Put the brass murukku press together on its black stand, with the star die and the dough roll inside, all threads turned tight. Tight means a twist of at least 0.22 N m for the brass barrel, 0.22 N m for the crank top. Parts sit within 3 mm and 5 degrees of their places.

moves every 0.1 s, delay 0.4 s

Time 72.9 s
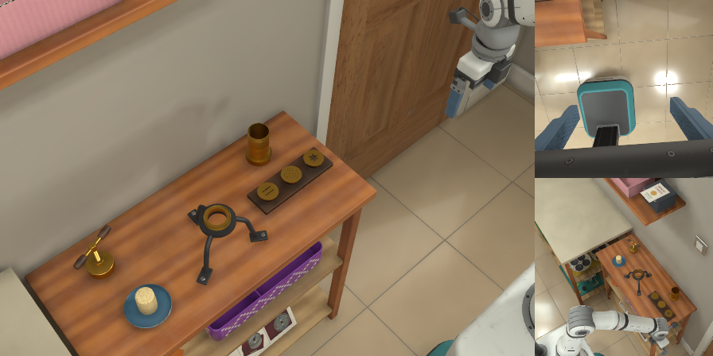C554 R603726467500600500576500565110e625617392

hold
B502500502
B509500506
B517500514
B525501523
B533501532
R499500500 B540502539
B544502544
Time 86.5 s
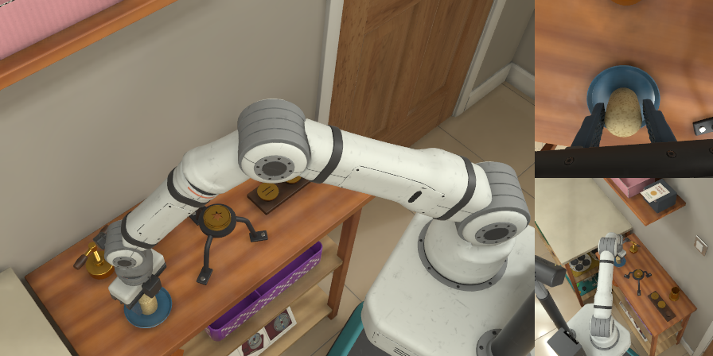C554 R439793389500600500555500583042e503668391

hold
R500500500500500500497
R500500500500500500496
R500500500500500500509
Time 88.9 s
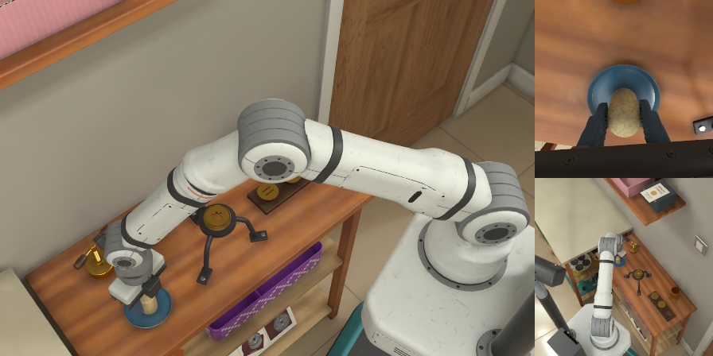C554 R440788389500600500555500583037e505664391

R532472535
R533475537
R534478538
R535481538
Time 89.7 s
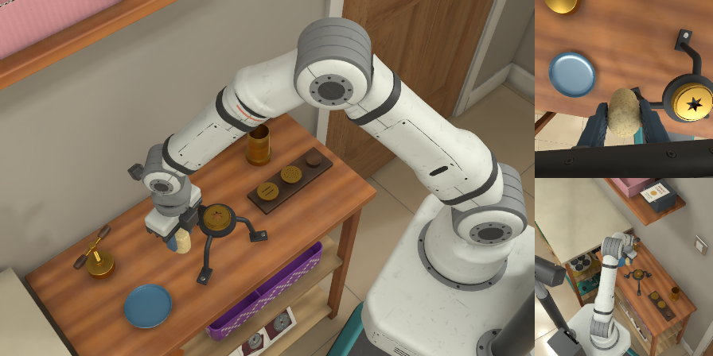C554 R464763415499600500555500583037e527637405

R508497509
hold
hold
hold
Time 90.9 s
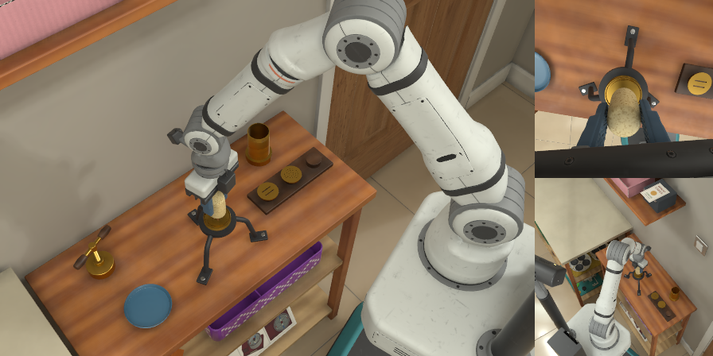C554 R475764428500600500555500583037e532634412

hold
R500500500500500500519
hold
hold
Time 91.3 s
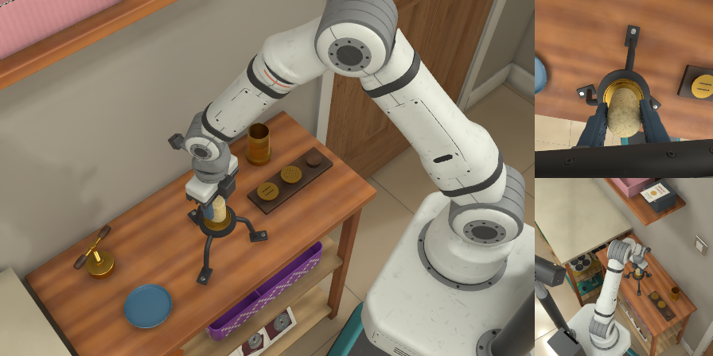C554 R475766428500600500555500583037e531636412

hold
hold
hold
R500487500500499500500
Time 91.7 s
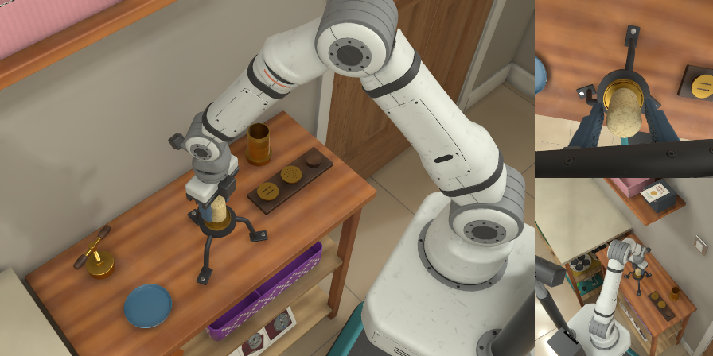C554 R475767428500600500555500583056e531636412

R501475502500498500503
R504466512500497500500
R509466524500496500507
R513479538500496500500
R517494547500495500503
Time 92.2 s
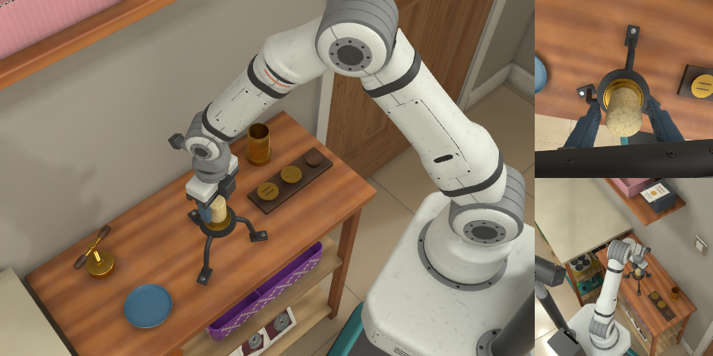C554 R475761428500600500554500584056e534633411

R518507552500494499500
R518512552500494499504
R518516550500494500500
R517518549501494500500
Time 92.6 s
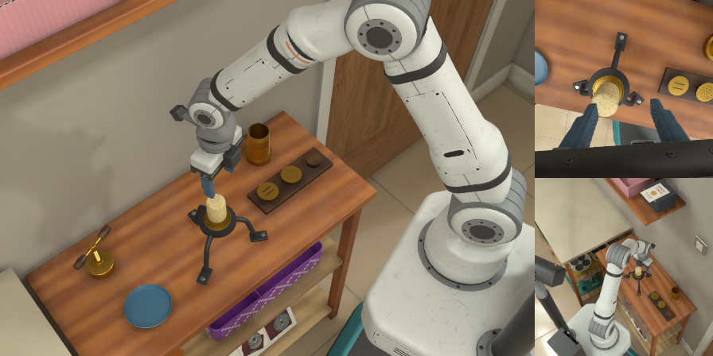C554 R480752440499600500549500587066e542629417

R517520549501494500500
R517521549501495500500
R517521547500495500500
R515520542500496500500
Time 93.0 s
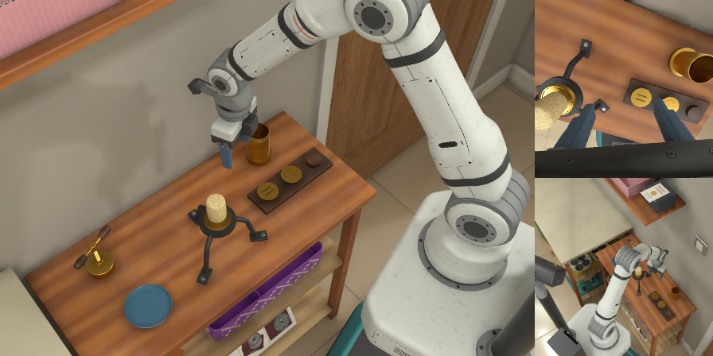C554 R487758462500600499541501591070e542633429

R511515532501498500500
R507510521501499500500
R504505510501499500500
hold
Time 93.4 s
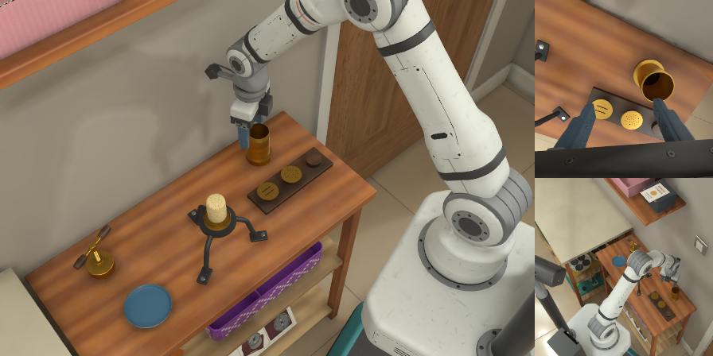C554 R495767484500600499534501594070e542640442

hold
hold
hold
R499509501
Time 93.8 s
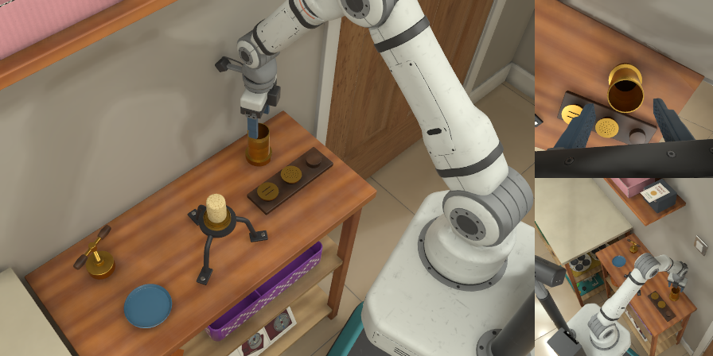C554 R497770490500600500532500595070e542643446

R498518502
R498526502
R500528500
R501525499
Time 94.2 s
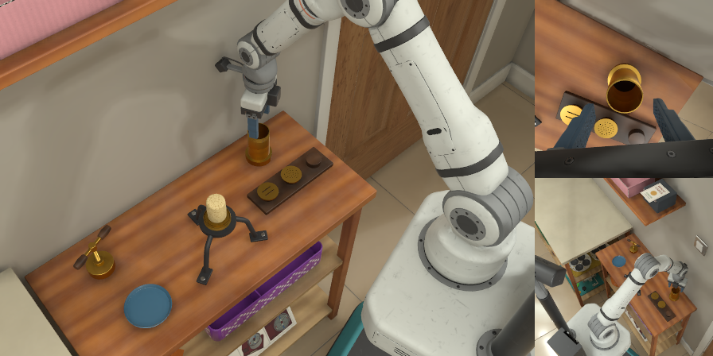C554 R497771490500600500532500595070e541644446

R500519500
R500513500
R500508500
R500504500
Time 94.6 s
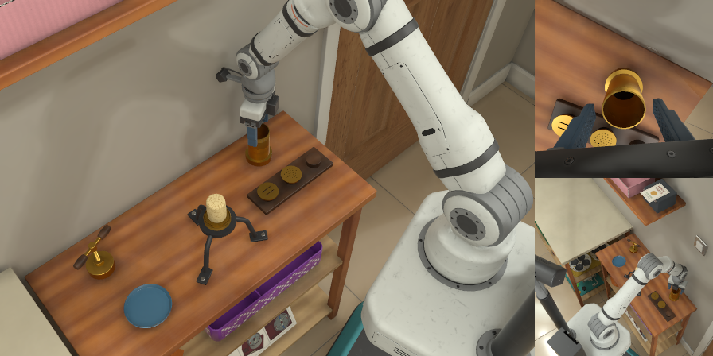C554 R497783490500600500532500595070e537650450

R500501500
hold
R500499500500500500477
hold
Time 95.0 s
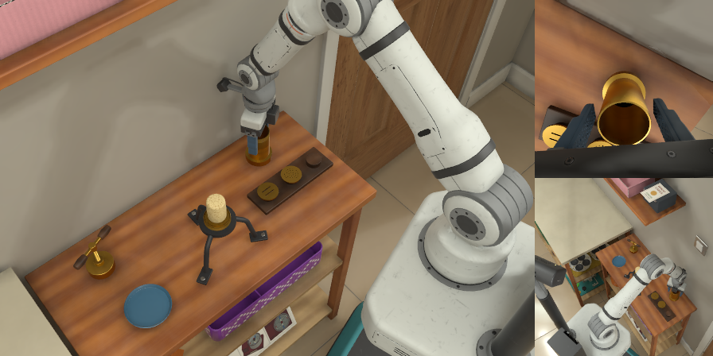C554 R497787490500600500532500595070e535653452

R500500500
hold
hold
hold
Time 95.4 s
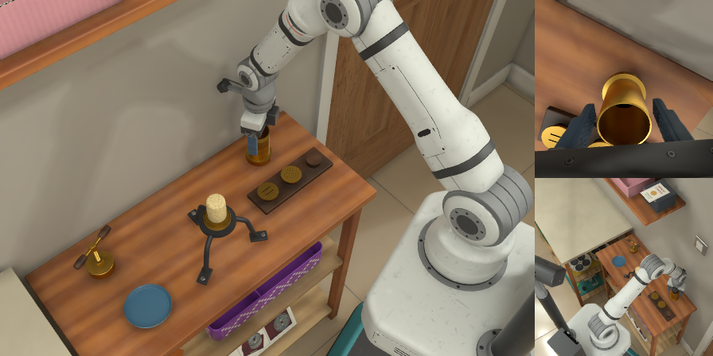C554 R497787490500600500532500595060e535653451

R500500500500500500494
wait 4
R500489499500497500500
R500476498500491500500
R497462492500479500500
R495455485500468500500
R493456479500460500500
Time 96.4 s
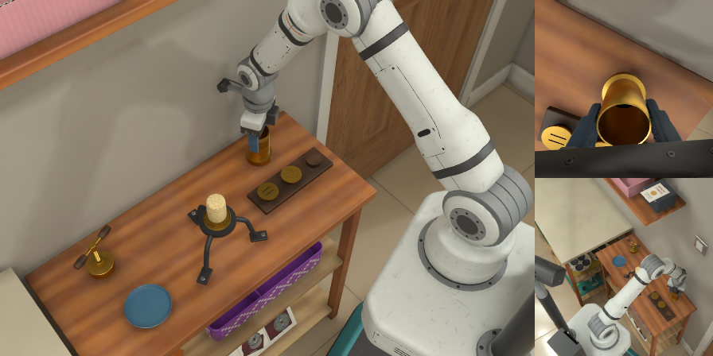C554 R497787490500600500532500595053e536652451

R492461475500456500500
R491467473500455500500
R491471473500456500500
R491475472500456500500
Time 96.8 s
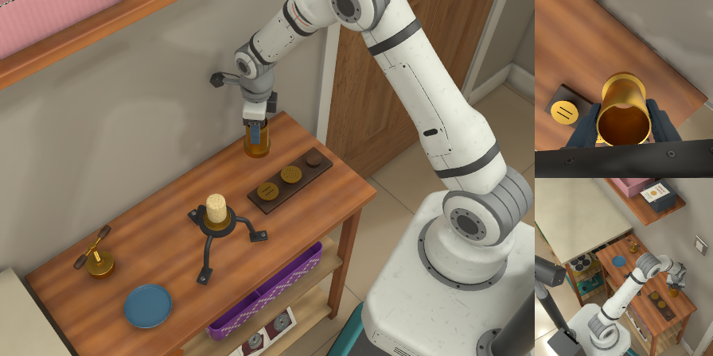C554 R495771486500600500497500600053e541641442

R491477471500455500500
R490478471500455500500
R490479471500455500500
R490480470499455500500
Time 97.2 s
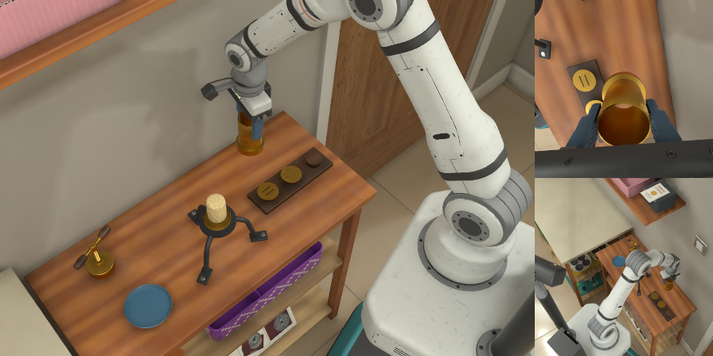C554 R491758474500600500437500577053e544633432

R490482469499455500500
R489483467500456500500
R489483466500456500500
R488484463500455500500
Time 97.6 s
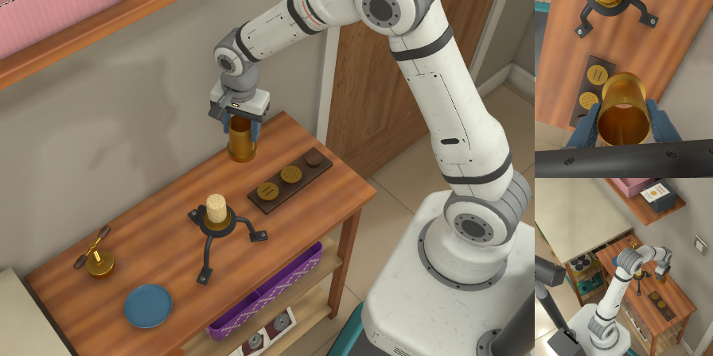C554 R487749462500600500402500522053e546629423

R487485460500456500500
R486488458500459500500
R487492459499465500500
R490500470499475500500
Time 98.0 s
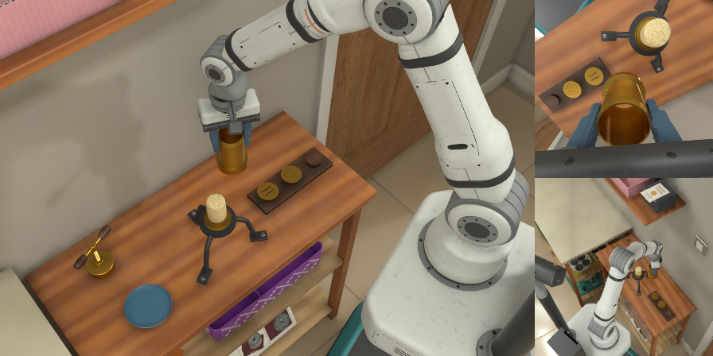C554 R482742448500600500409500458053e548625415

R494506483500486500500
R497505493500494500500
hold
hold
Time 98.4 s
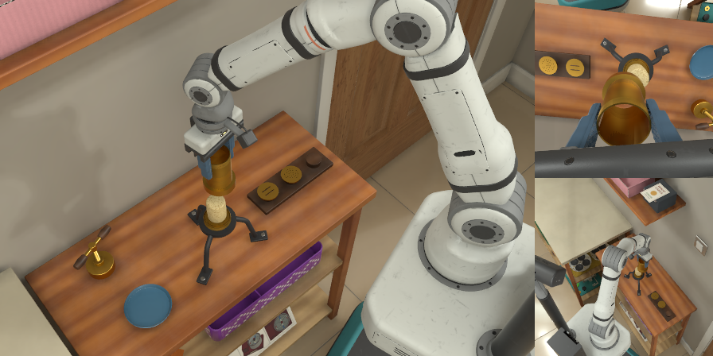C554 R476738430500600500449500414053e547624408

R501499500
R501501500
R501509499
R501518499
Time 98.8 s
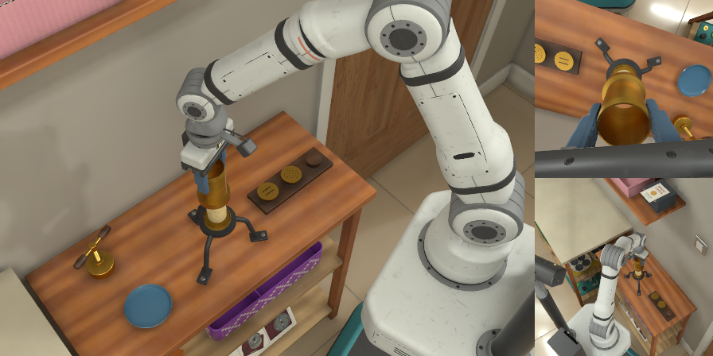C554 R475740428500600500454500411053e546625408

R500525499
R500527500
R501526500
R501523500
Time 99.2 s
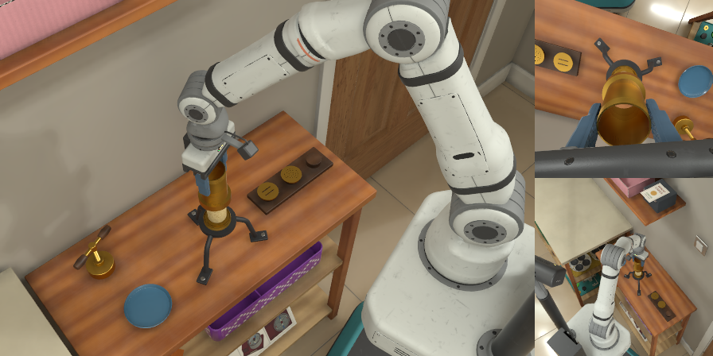C554 R476744428500600500453500412053e544626408

R501518500
R500514500
R500510500
R500507500
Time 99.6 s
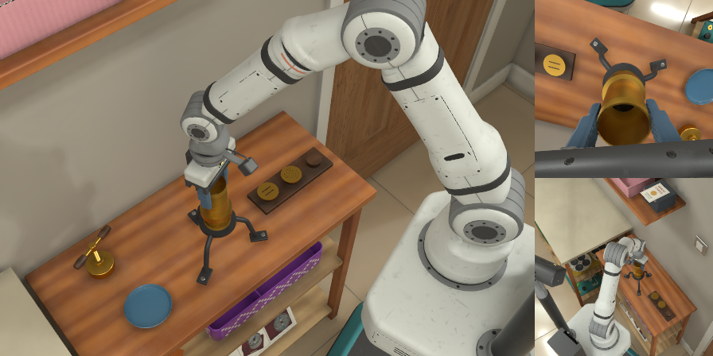C554 R475757428500600500453500412053e538630410

R501503499
hold
R501501499500500500500
hold
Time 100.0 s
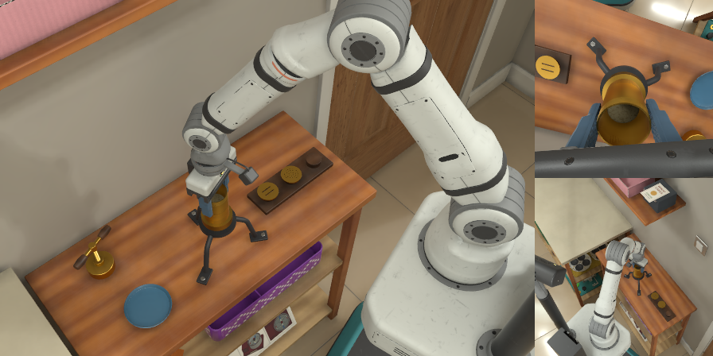C554 R475761428500600500453500412053e535633411

hold
R501501499500523500490
R501501499500546500500
R501501499500557500500
R501501499500558500500
R501501499500558500500
R501501499500558500500
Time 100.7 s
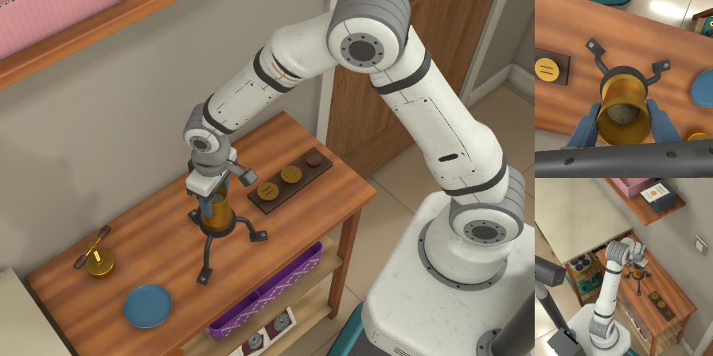C554 R475761428500600500435500424052e535633411

R501501499500558500500
R501501499500558500500
R501501499500558500500
R501501499500557500500
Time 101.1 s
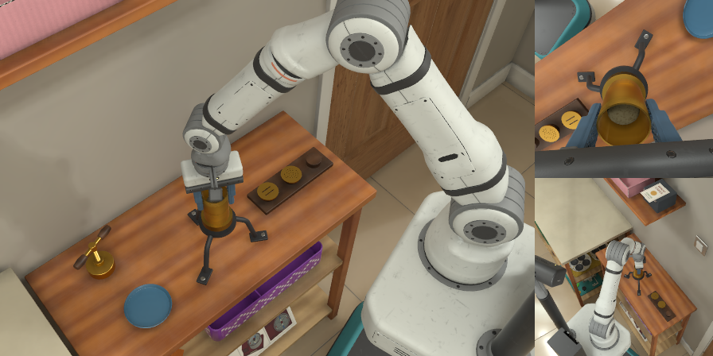C554 R475761428500600500400500497052e534633411

R501501499500557500500
R501501499500558500500
R501501499500558500500
R501501499500558500500
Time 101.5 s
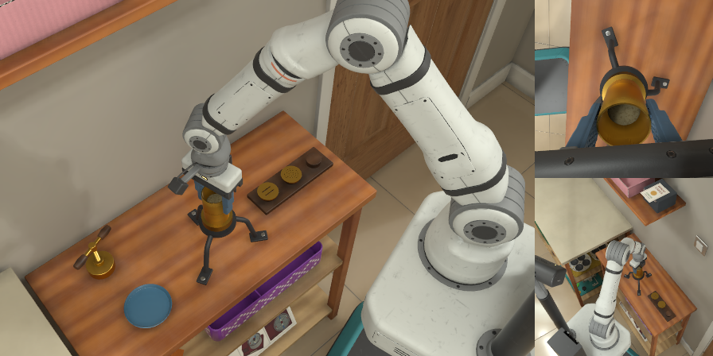C554 R475761428500600500438500579052e534633411

R501501499500558500500
R501501499500558500500
R501501499500558500500
R501501499500558500500
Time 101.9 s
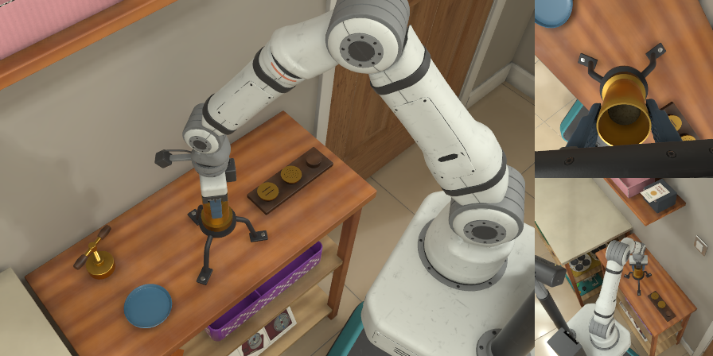C554 R475761428500600500506500600052e534633411

R501501499500558500500
R501501499500558500500
R501501499500558500500
R501501499500558500500
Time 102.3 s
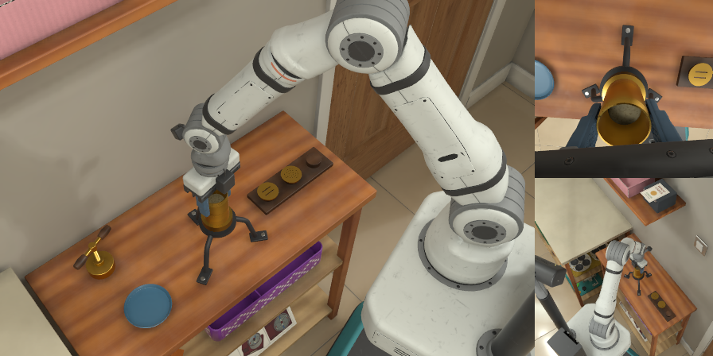C554 R475761428500600500585500553052e534633411

R501501499500558500500
R501501499500558500500
R501501499500558500500
R501501499500558500500
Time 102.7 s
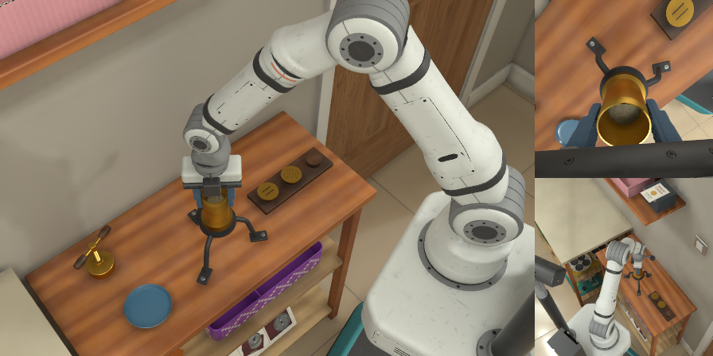C554 R475761428500600500596500473052e534633411

R501501499500557500500
R501501499500554500500
R501501499500535500500
hold
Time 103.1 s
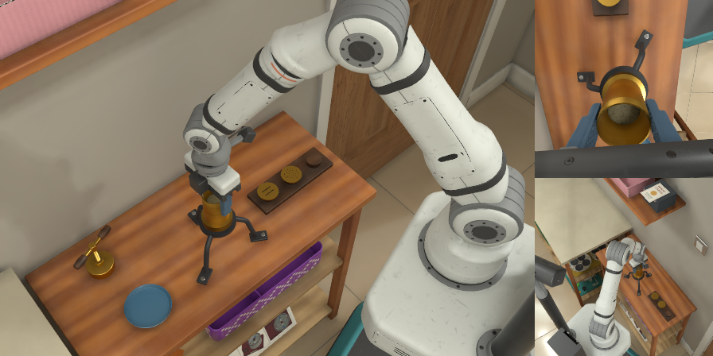C554 R475761428500600500544500410052e534633411

hold
hold
R501502499500501500510
R501502499500501500509
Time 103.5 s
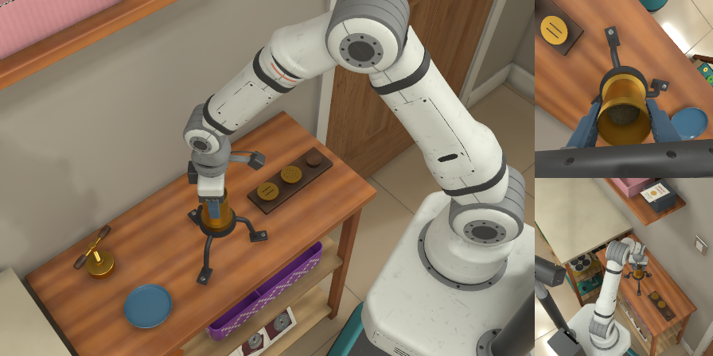C554 R475761428500600500495500400052e534633411

hold
hold
R500499500500487500500
R500499500500465500500
R500499500500449500500
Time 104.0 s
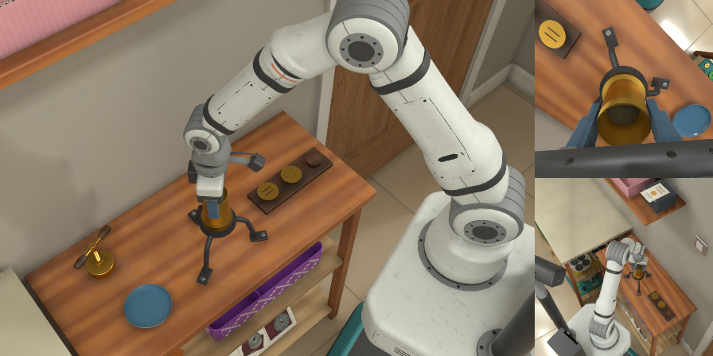C554 R476762428500600500494500400061e534633411

R500500500500444500500
R500500500500443500500
R500500500500443500500
R500500500500443500500
